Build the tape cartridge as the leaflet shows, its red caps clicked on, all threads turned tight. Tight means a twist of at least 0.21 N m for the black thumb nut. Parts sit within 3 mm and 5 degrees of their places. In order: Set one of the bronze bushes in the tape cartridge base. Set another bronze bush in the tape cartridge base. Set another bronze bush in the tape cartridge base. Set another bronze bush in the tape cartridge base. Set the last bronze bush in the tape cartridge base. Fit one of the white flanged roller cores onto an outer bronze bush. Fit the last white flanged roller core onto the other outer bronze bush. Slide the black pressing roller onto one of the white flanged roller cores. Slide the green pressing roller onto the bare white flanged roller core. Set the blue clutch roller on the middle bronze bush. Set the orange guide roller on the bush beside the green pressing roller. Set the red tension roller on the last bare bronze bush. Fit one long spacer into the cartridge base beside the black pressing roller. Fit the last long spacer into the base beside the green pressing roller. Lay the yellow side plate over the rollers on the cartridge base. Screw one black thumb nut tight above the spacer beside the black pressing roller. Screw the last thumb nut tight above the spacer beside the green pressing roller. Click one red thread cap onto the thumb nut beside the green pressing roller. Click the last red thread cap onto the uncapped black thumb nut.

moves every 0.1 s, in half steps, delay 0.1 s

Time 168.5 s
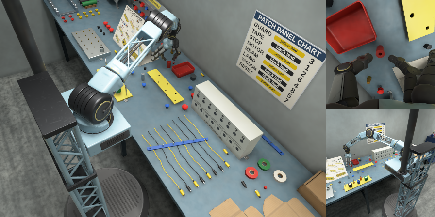C549 R526788620500600500401500488043t500466676i530624657m500532678r470623659e500665521

R498542500t500504500m500495500
R500524500502500498500
Rt500504500m500495500
Rt500504500m500495500
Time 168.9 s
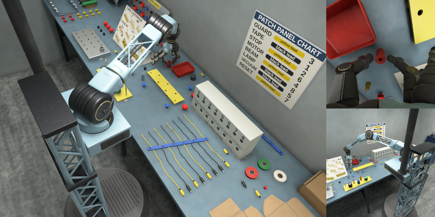C549 R526797620500600500401500488036t500468676i530624657m500528678r470623659e500670523

Rt500504500m500495500
Rt500504500m500495500
R500500500t500504500m500495500
Rt500504501m500495500
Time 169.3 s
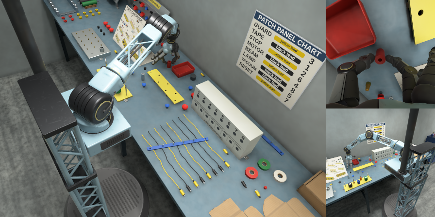C549 R526797620500600500401500488027t500472676i530624657m500523678r470623659e500670523

R500498500t500501500m500497499
R500488500t500504499i500496504m500492497r500499500
R500474500t500508497i500493506m500486495r500495504
R500452500t500509496i500493506m500486494r500492507
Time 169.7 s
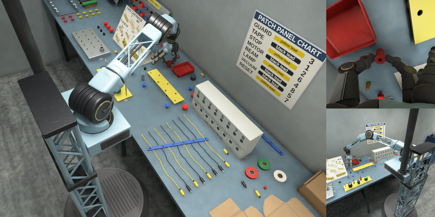C549 R526796620500600500401500488025t500473676i530624657m500522678r470622659e500670523

R500432498t500510497i500492506m500485495r500493506
R500408500i500492506r500494504
R500392498i500492506r500495504
R500384500i500492505r500497502
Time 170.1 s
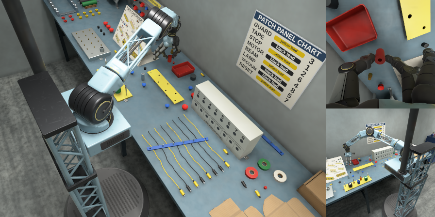C549 R526781620501600501401501488023t500474676i530614666m500521678r470609669e500661520

R500382500i500492505
R500380500i500492505
R500380500i500492505r500499501
R500380500i500492504r500498501
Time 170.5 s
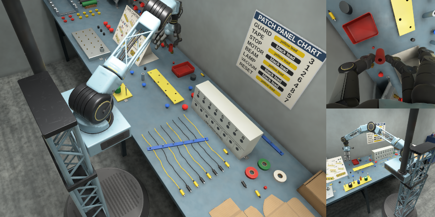C549 R526759620501600501401501488023t500474676i530605671m500521678r470608670e498647515

R492388496
R454426481498496500500r500500499
R411472462498492500500i500496501
R383512452498490500500
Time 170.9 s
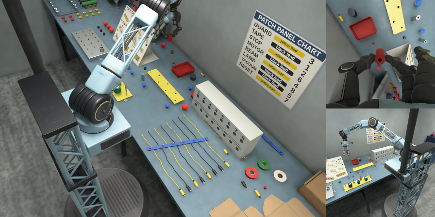C549 R520738617501600500401501486023t500474676i530597675m500521678r470602674e495635511

R381530450500490500500
R383542452500488502500
R383544452498488502500
R383544450498490502500
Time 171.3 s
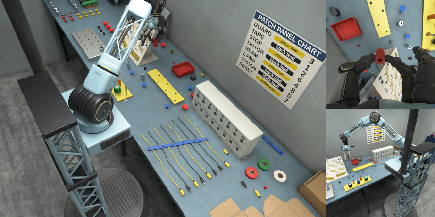C549 R495744607501600501402501478023t500474676i530594676m500521678r470602674e487622505

R383544452500490502500
R385544450500490502500
R385546452500490500500
R385548452498490500500
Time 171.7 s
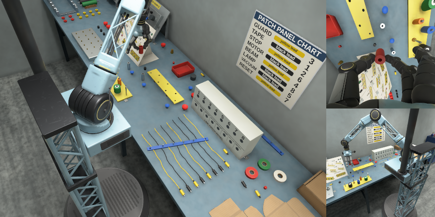C549 R474752599500600501404501472023t500474676i530594676m500521678r470602674e479617505

R385548452498488500500
R387548452500488502500
R389548452500490502500e444496517
R395548454500492502500
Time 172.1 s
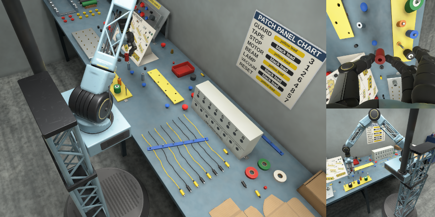C549 R448764588501600501407501464023t500474676i530594676m500521678r470602674e469615507

R405546460500492500500
R427540469500492500500
R448530477
R472516487
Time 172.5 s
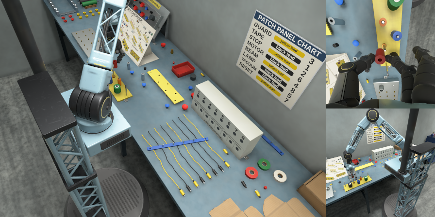C549 R431772582501600501409501459023t500474676i530594676m500521678r470602674e458615511

hold
hold
hold
R498506500498498502500
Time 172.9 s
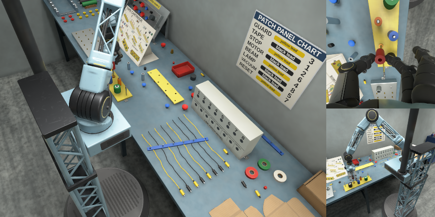C549 R428774580501600501409501459023t500474676i530594676m500521678r470602674e456616512

R494514498
R496520498
R498520500
R500522500
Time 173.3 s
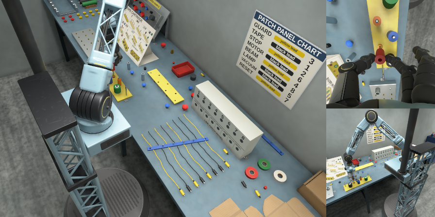C549 R427777580500600500409500458023t500474676i530594676m500521678r470602674e456618514

R502526500
R502534498
R502542498
R500548500
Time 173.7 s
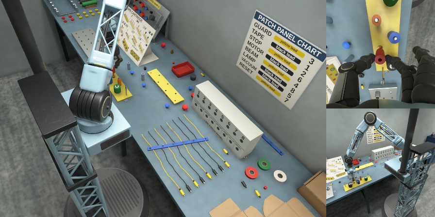C549 R427784580500600500409500458023t500474676i530594676m500521678r470602674e456621517

R500546500
R500532498
R500516498t500507498m500489497r500505497
R500506498t500502499m500496499r500502499
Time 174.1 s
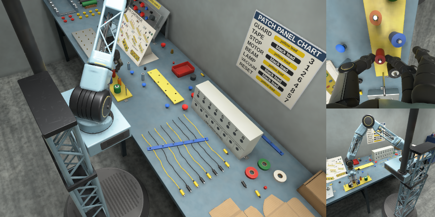C549 R427792580500600499409500458023t500474676i530594676m500521678r470602674e455627521

R500504500t500499500m500501500r500501500
hold
Rt500499500m500501500
Rt500499500r500499501
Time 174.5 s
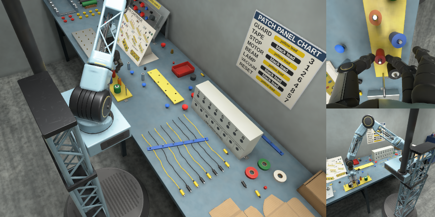C549 R427792580500600500409500458026t500473676i530594676m500522678r470602674e455628522

Rt500496500i500506498m500504500r500503498
Rt500492500i500513494m500509499r500510494
Rt500491500i500520489m500510499r500513491
Rt500494500i500518488m500507500r500511492
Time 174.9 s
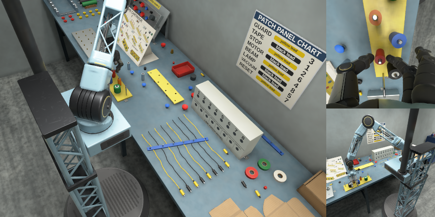C549 R427793580500600500409500458035t500468676i530602673m500528678r470605672e455628522

R500498498t500498500i500516489r500513490
R500492498i500512491
R500482500
R502470500i500503497r500505496
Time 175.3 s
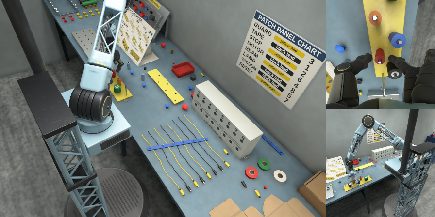C549 R427792580500600500409500458044t500465676i530621660m500533678r470615665e455627521

R504458502500502500500t500502500i500502498m500498500r500507494
R514448514500512500500t500505500i500501499m500496500
R525442530500526500500t500503500i500502498m500495499r500504496
R543454549498544500500t500501500m500499500r500502498
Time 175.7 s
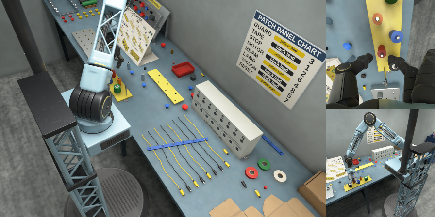C549 R428784581500600500408500461042t500466676i530622659m500531678r470623659e456623518

R557472563500556500500t500501500m500499500
R561488571500560500500t500504499i500502498m500494499r500499501
R561496571500560500500t500501500i500503497m500499500r500501499
R557506565500558500500t500501500i500505496
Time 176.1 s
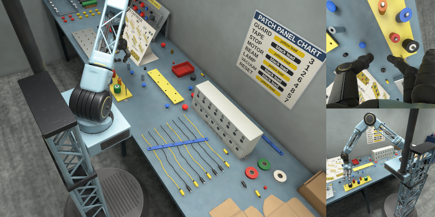C549 R440777595500600500400500501034t500469675i530621661m500527678r470624658e458623518

R553518557500552500500r500501499
R541526545500540500500i500504496
R527530533500528498500i500501499m500501500
R514520516502514498500
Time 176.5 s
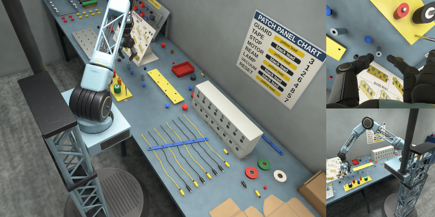C549 R450781605499600499406500535035t500469676i530625657m500528678r470625657e460631523

R504506506
hold
hold
R502516498
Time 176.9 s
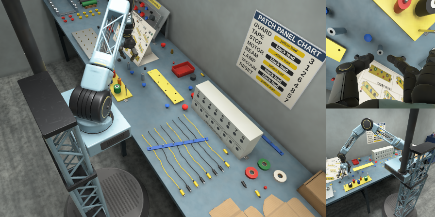C549 R451783607500600500408500539035t500469676i530625657m500528678r470625657e459634524

R504534500
R504550500
R502552502t500501500m500499500
R500542498t500504500m500495500
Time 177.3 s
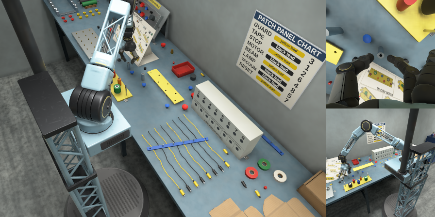C549 R452790607500600500408500538035t500469676i530625657m500528678r470625657e460637527

R500524498
R500510498t500504500
Rt500504500m500495500
Rt500504500
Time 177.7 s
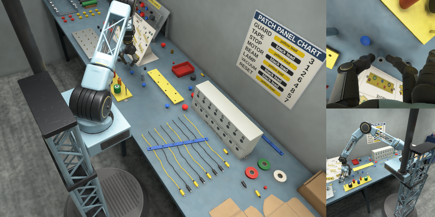C549 R452795607500600500408500538027t500473676i530625657m500524678r470625657e460641529

Rt500504500m500495500
Rt500504500m500495500
Rt500504500m500495500
R500498500t500504500m500500501
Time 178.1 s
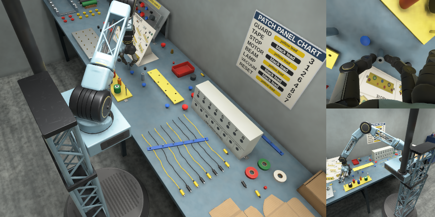C549 R452795607500600500408500538018t500477676i530625657m500519678r470625657e460641529

R500492500t500502499i500499501m500495498r500499501
R500484500t500505498i500495505m500489495r500493506
R500470500t500507497i500493506m500484493e492480490
R502458500t500508497i500492507r500492506
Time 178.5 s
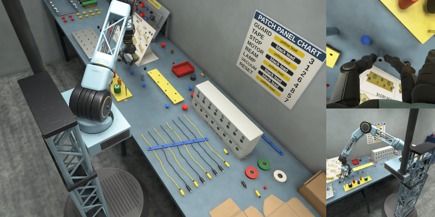C549 R451793607500600500408500538016t500478675i530623659m500518678r470622660e460640528

R500444500t500509497i500490507m500486495r500492506
R496434498i500493505r500492506
R472434495i500494504r500492505
R444438493i500492505r500492505
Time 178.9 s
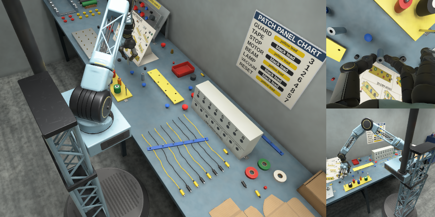C549 R451781607500600500408500538015t500479675i530611668m500517678r470612667e459633524

R420444491500498500500r500492505
R410446490500496500500i500494504r500492505
R406452486i500495502r500492505
R404456488498496500500
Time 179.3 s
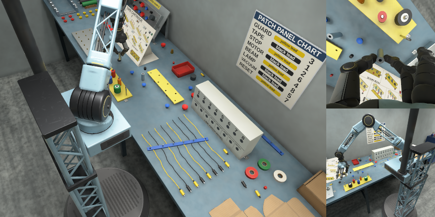C549 R435770605500600501407500537015t500479675i530604673m500517678r470603673e451625520

R406468488
R416480490500498500500i500496502
R434496491500498500500i500494503
R452506493
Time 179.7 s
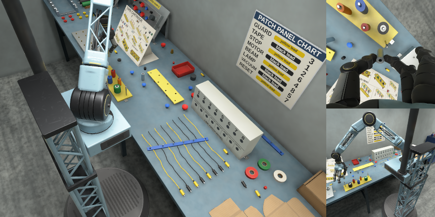C549 R416764603500600500406500535015t500479675i530599674m500517678r470598675e441621518

R474506496
R492502498
hold
hold
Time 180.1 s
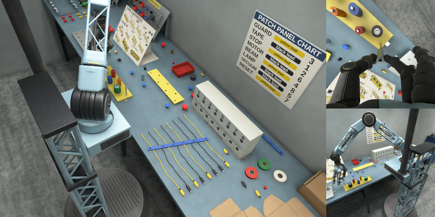C549 R412765603500600500406500535015t500479675i530595676m500517678r470598675e437621519

R498512502
R498522502
R498524502
R500520502
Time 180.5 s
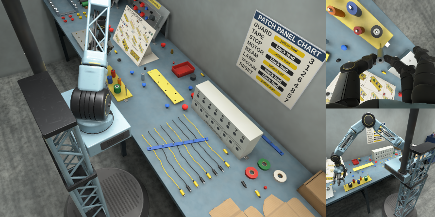C549 R411768603500600500406500535015t500479675i530595676m500517678r470598675e437623520

R500524498
R500530498
R500542498
R500550500
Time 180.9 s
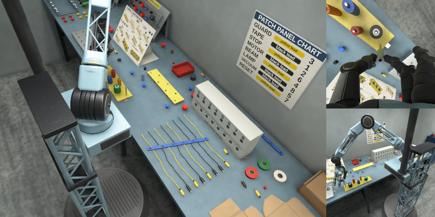C549 R411774603500600500406500535015t500479675i530595676m500517678r470598675e437626522

R500556498
R500554498
R500554498
R500552498
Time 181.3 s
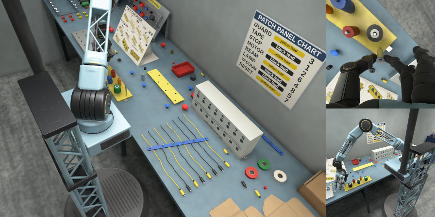C549 R411785603500600500406500535015t500479675i530595676m500517678r470598675e436632526

R502538498
R502522500t500506498m500490497
R500508498t500502499m500496499
R500504498t500499500m500501500
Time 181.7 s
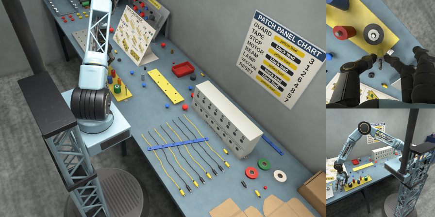C549 R411792603500600500406500535015t500479675i530595676m500517678r470598675e436637529

hold
Rt500499500m500501500
Rt500499500m500501500
Rt500497500m500503500
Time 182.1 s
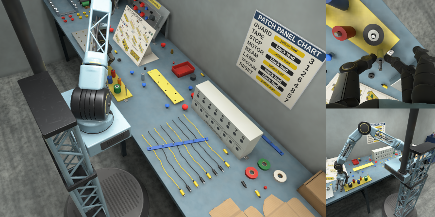C549 R411792603500600500406500535019t500477675i530595676m500519678r470598675e436638529

Rt500492500i500510495m500508500r500509495
Rt500492500i500517491m500509500r500515491
Rt500495500i500519489r500515490
Ri500516489r500513491
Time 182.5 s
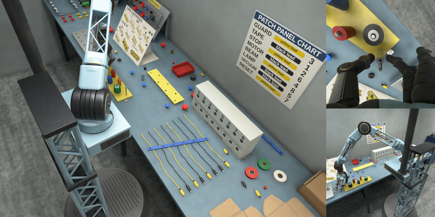C549 R411792603500600500406500535032t500470676i530606671m500526678r470608670e436638529

R500494500i500513490m500501500r500512491
R500486500i500511491r500510492
R500472500r500507494
R502460498
